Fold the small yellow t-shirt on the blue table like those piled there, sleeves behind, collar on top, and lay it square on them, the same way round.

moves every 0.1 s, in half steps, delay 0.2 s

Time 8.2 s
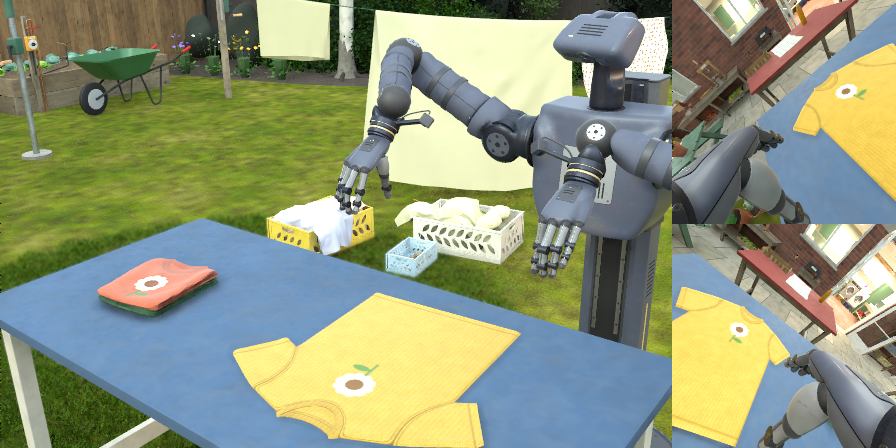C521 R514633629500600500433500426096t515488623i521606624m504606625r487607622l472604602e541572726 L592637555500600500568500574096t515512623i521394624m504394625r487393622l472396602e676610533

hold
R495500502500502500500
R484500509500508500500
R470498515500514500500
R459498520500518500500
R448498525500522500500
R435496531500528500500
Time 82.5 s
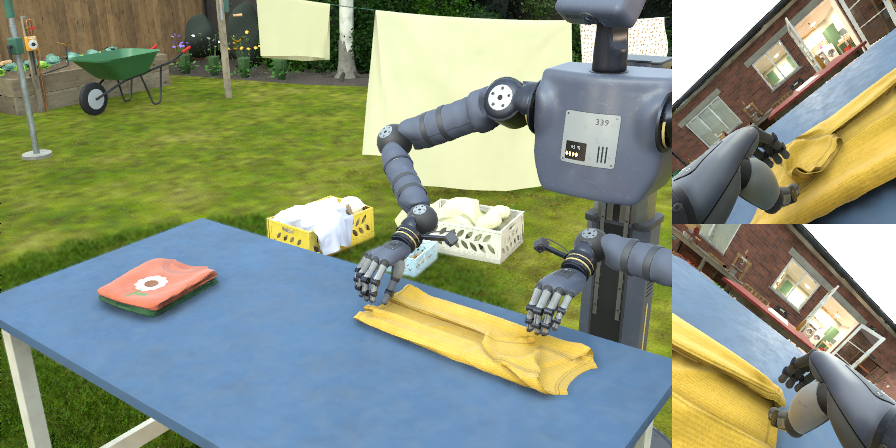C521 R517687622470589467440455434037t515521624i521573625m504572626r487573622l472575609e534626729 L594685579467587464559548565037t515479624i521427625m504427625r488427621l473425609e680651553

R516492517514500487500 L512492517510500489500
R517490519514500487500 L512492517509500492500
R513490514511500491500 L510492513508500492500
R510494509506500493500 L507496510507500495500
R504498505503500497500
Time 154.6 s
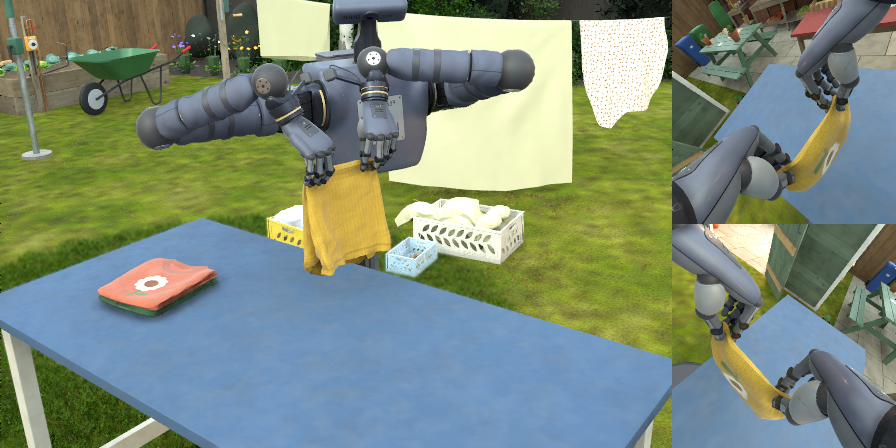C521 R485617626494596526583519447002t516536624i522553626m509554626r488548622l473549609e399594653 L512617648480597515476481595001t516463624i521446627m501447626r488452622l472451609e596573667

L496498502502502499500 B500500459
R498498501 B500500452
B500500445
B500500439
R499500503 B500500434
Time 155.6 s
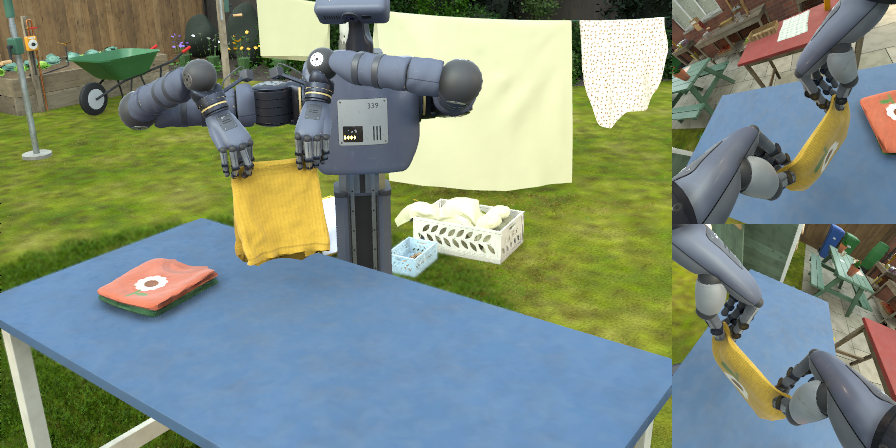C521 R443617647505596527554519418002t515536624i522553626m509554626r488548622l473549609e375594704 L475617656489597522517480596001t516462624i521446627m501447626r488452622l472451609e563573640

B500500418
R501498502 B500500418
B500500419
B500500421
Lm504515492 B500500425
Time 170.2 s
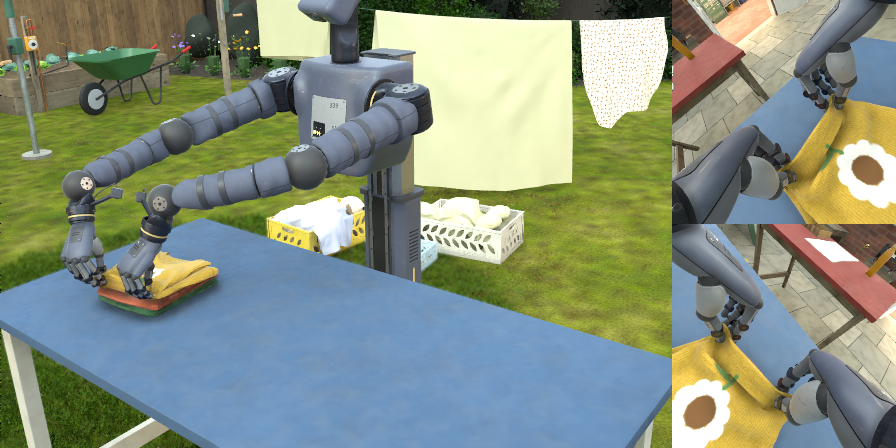C521 R356680646524595518481523405002t513537624i522553626m510556627r487548622l473549609e391616726 L385680630509596527580477555001t518462624i521445627m502448626r488453622l472451609e480612629

hold
R498500496t508541477i497475487m495485492r500501500l499502500 L499500494498500501500t503458476i497528486m503512493r500499500l500499500
R497500493498500501500t504523490i499492496m495495496r499509501l498508501 L497500493t500477490i499511495m502502497r499491501l497491501
R496500491t502497499i499510499m497508498r499521502l498519501 L496500491498500501500t497504499i500493498m501488499r499483501l498482501
R494500492498500501500t502485501i499517500m500513499r500521500l500521500 L497500493498500501500t497516501i499484500m501485500r499480501l500481500
R494500492496500502500t502482501i499517498m500515499r501515499l501514499 L495500493498500501500t496519500i499483498m502483499r501487500
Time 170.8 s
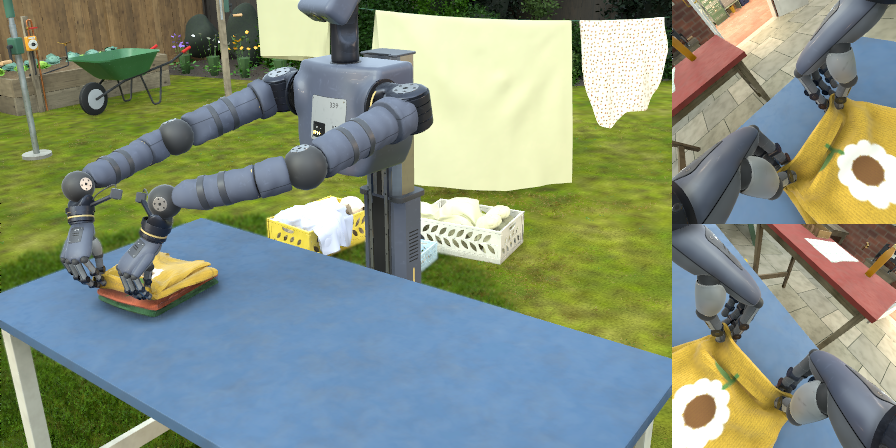C521 R356680646524596517481522404002t513537624i522553626m504556627r487551622l472551609e392616725 L385680629509596526580478555001t518462624i522444627m501447626r488451622l472449609e480612629

R496500491t501482501i500514499r501506498l501507499 L495500493498500501500t497518500i499487498m502489500r501490499l501492499
R497500493499500503500t500494500i500504499m500504500l501504499 L495500493496500502500t499506500i500497499m502495500l501495500
R497498493499500503500t500499500i500499500l501503500 L497500493t501500500l501496500
R497498493496500502500t500503500 L497498493499500503500t501497500i500503501m500501500
R497498493496500502500 L495498493499500503500i500502500
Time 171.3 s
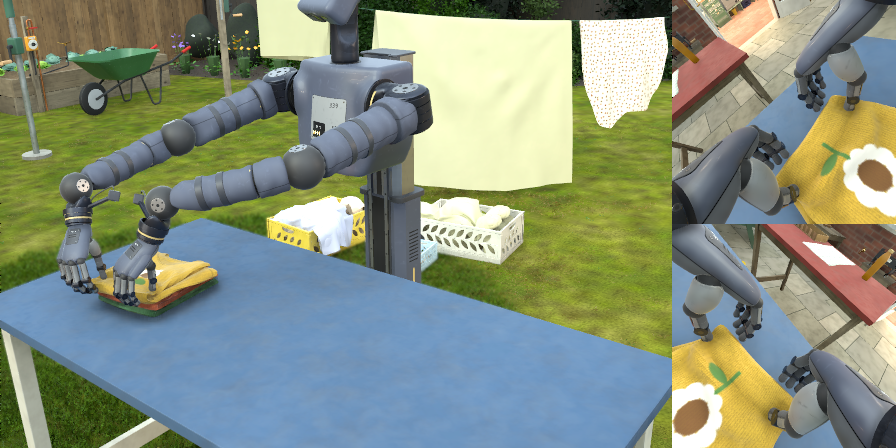C521 R354680644523596515480520404039t515519624i521574625m504572625r487572622l472572609e394616721 L383680627508597524581480556039t514481624i521426625m504428625r488429622l472428609e479613630

R496498495 L497498493496500502500t500499500
R497496493498500501500 L496496495
R497494493496500502500 L497494493498500501500
R497494493 L498496495496500502500
L498498496
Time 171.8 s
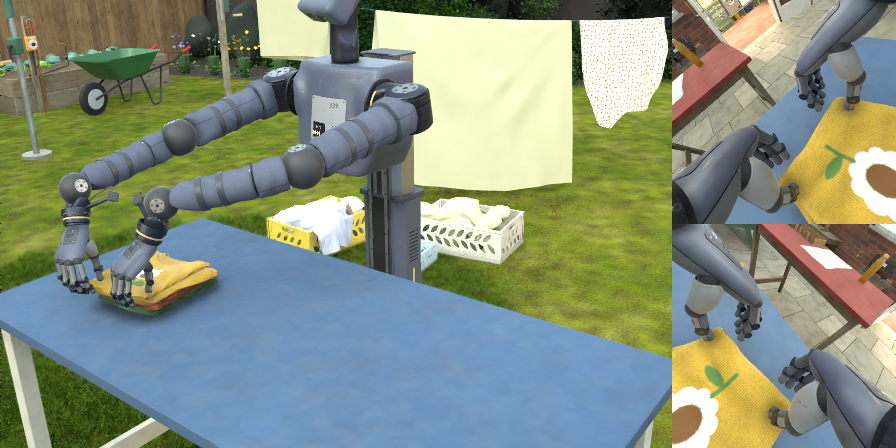C521 R353680642522597513480518404034t515522624i521571625m504572625r487572621l473574609e395615718 L382680625507597522581482556034t515478624i521429625m504429625r488428621l473426609e478613631

hold
hold
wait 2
R500500500
R501500502t500493500i500507500m500507500r500507500l500508500 L501498502502500499500t500507500i500492500m500493500r500493500l500493500
R504500505502500499500t500484500i500516500m500515500r500515500l500516500 L503500503t500516500i500484500m500484500r500485500l500484500
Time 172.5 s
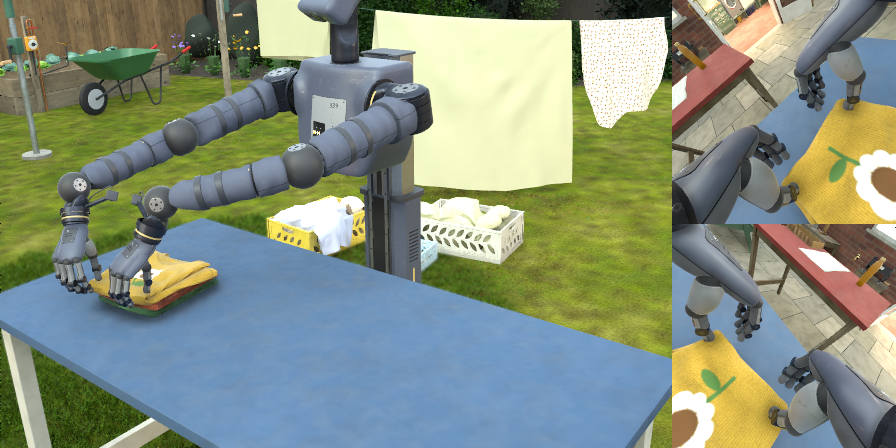C521 R353679641521597512480516403034t515522624i521571625m504572625r487572621l473574609e396615717 L382679624506598520581483556034t515478624i521429625m504429625r488428621l473426609e478612631

R504502509504500498500t500481500i500519500m500519500r500517501l500518498 L505502502504500498500t500519500i500481500m500481500r500484501l500485499
R501504508504500498500r500514500 L508504503505500498500r500486500
R503506507505500498500 L508506503505500498500l500495498
R505506507505500498500 L507506506505500498500
R503504507505500498500 L507506506505500498500
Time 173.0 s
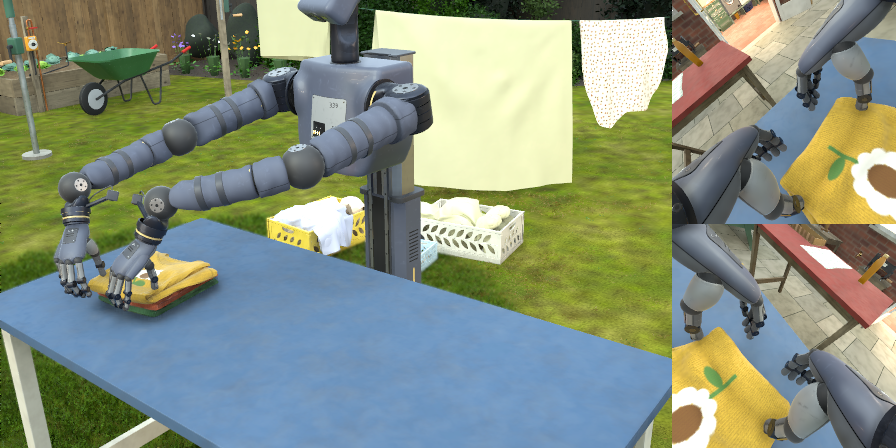C521 R353680642522597514480518404070t515505625i521590625m504590625r487589622l473590609e395615718 L383679625507597523581481556070t515495624i521410625m504410625r488411622l473412610e479613630

R501506513505500498500 L508506508505500496500
R505506511505500496500 L508506509505500496500
R505506511505500496500 L508506509505500498500
R505502511504500498500 L508504508
R506500513 L510502509502500499500
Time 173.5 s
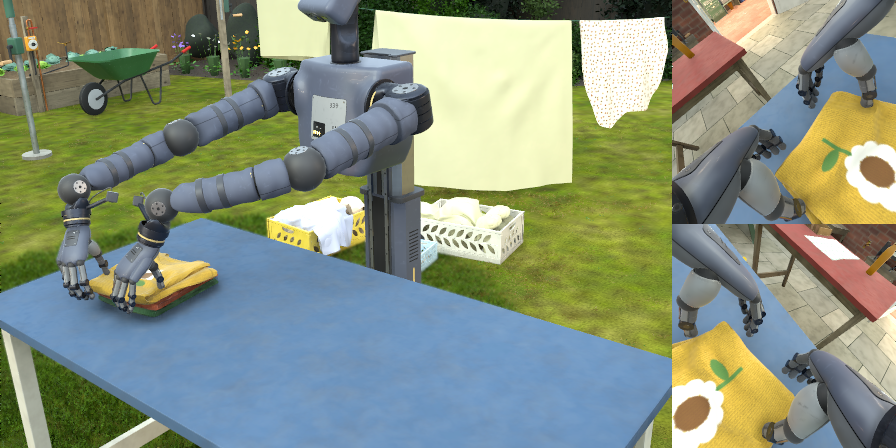C521 R354681645525595519481524405074t515502624i521591625m504592625r487592622l473590609e397615716 L385681627510596528580476555074t515498624i521409625m504409625r488408622l473409609e479614630

R505500515 L511500510
R505500515 L508498514e510492489
R506500513 L507498510e505490491
R506500508 L507498506
R504500505 L504500505
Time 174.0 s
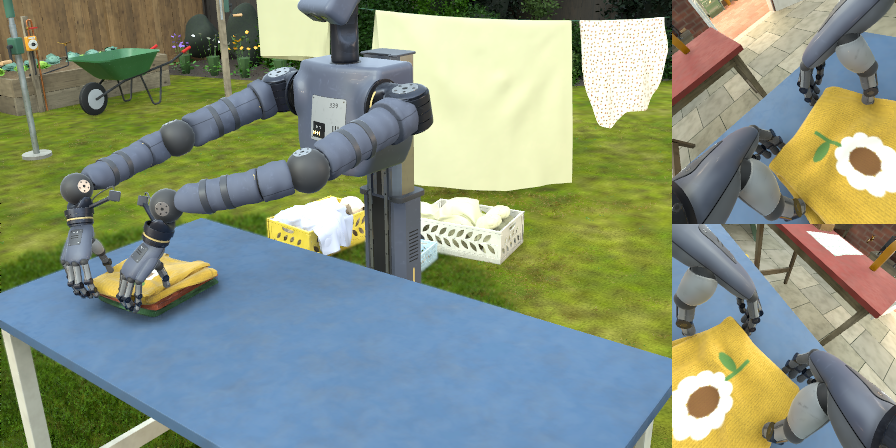C521 R355682648526595520481526405074t515502624i521591625m504592625r487592622l473590609e392617724 L387682630511595529580474554074t515498624i521409625m504409625r488408622l473409609e481614628

R504500505 L502500505
L502500505
R502498504
L501498502
hold
